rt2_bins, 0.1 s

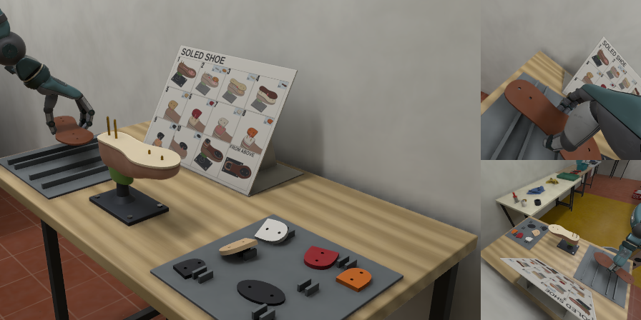R 160 492 869, -1 1 -100, 24 97 0, 53, tips 15 11 125, 21 77 126, 4 81 125. Base. Camera 1411 -69 1306, -69 62 -37, 67 74 0

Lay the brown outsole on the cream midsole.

0 128 128 147 128 128 128 154 128 128 128 128 128 128 128 128 128 128 128 128
